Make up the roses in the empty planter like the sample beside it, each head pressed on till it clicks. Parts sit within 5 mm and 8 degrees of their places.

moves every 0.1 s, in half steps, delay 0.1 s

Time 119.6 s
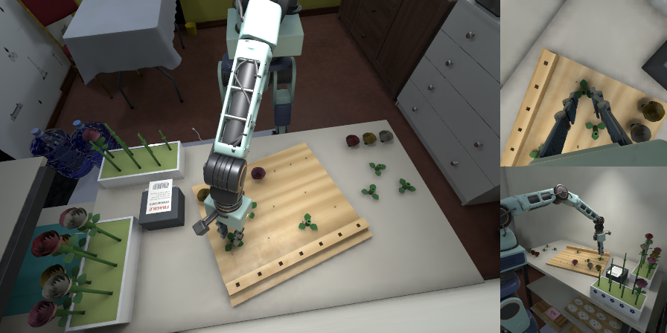C558 R478662295492598485411500545030e504552380

R500530500
R500536500
R499532498
R500524500
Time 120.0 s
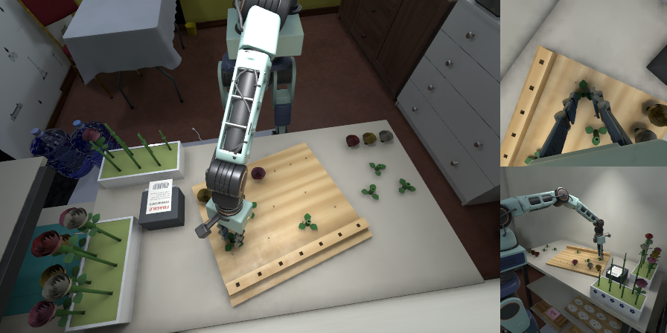C558 R478669295492599485411500545030e503557379

R502516499
hold
R500502500
hold
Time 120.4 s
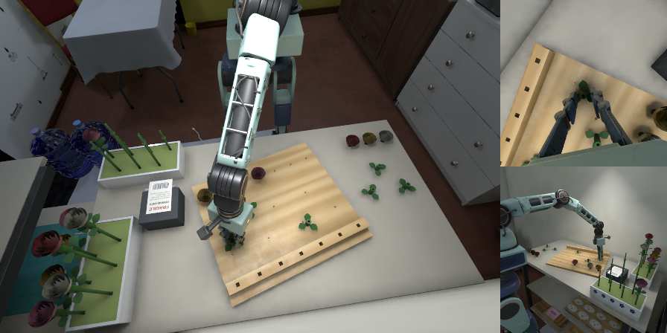C558 R478671295492598485411500545030e503558379

hold
R500500500500500500482
hold
hold
hold
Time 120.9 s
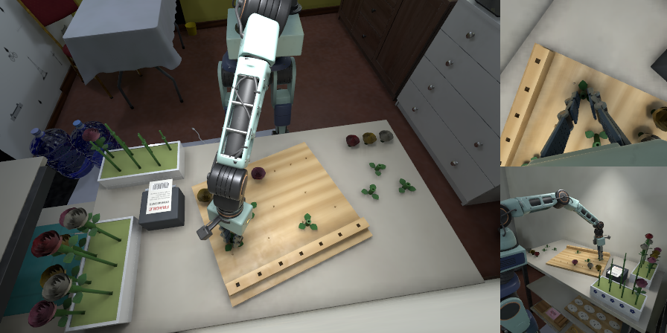C558 R478671295492598485411500545016e503559379

R501496502
R499476504
R500452513
R496436539
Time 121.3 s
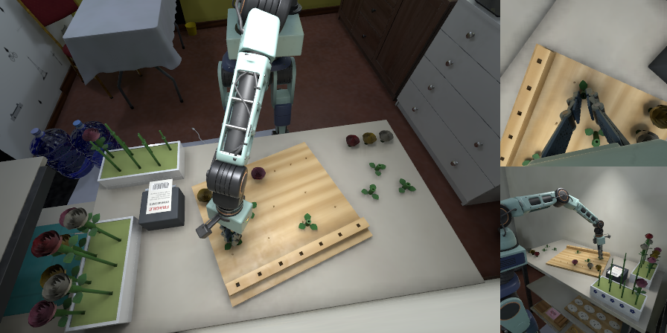C558 R478668295492598484411500545014e503556379

R493432566
R489434582500502500500
R488440589502504499500e514402548
R483444594502506499500
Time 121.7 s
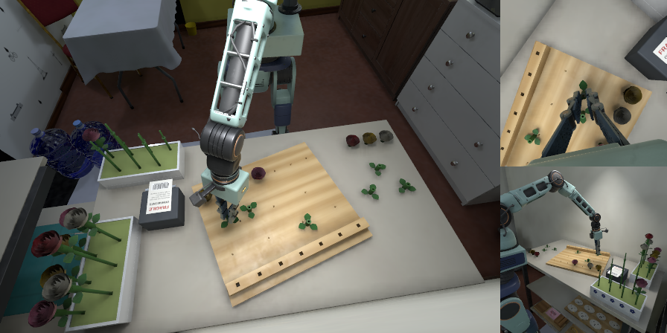C558 R476653310492598483411501546013e505536386

R477448594503506501500
R472450592503506501500
R467452591502506499500
R458452590502506499500
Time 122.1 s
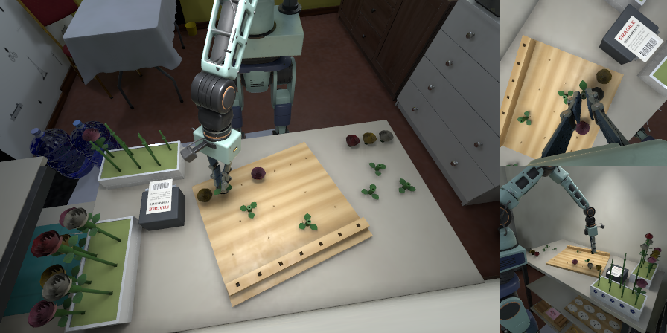C558 R470641333492598484414501551013e505512402

R451454586503506501500
R445456582503506501500
R436458580502506499500
R428460575502506499500
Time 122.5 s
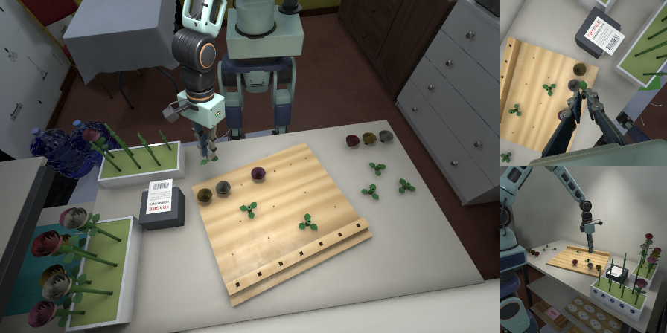C558 R461632349491598484416501554013e501503411

R422462568503506501500
R417464561503506501500
R411468555502506499500
R406472546502506499500
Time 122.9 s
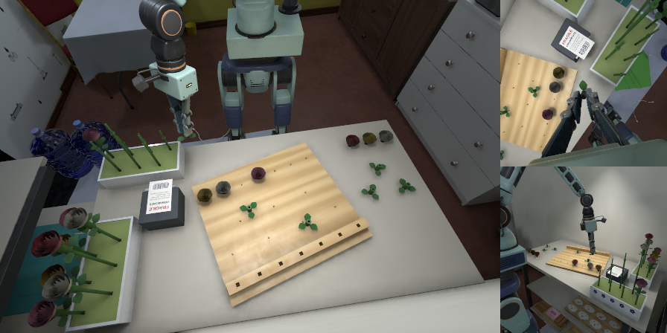C558 R441623366490598485418501558013e491495424

R403476539502506499500
R396480531501506502500e462510494
R394486523501506502500e461516484
R393490515500506500500
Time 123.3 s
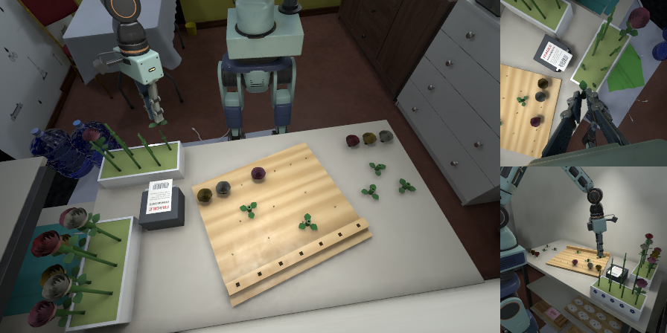C558 R422619372490598485420501561013e484496424

R393494508500506500500
R391502503
R396508497501504502500
R403520494
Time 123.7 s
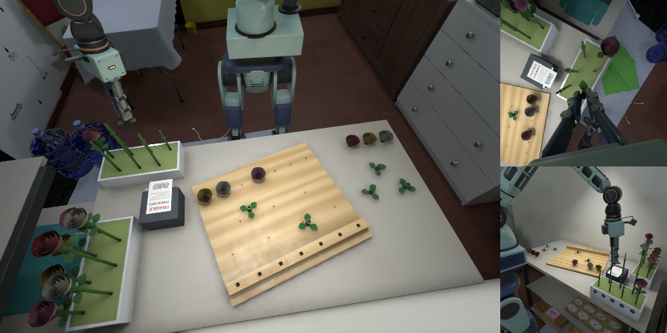C558 R398618373490599486423501563013e472502419

R422532493
R452542495
R482540498
R497524499
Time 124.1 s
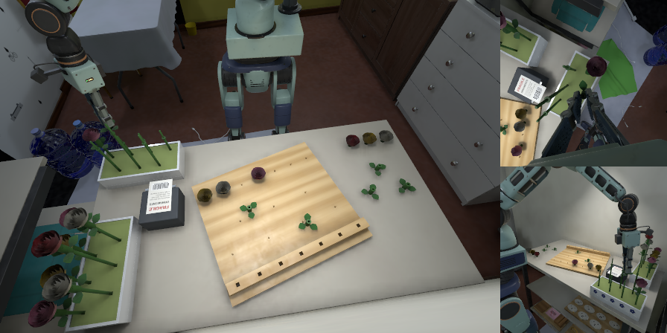C558 R383626372490599487423501564013e460512414

hold
R500500500
hold
hold
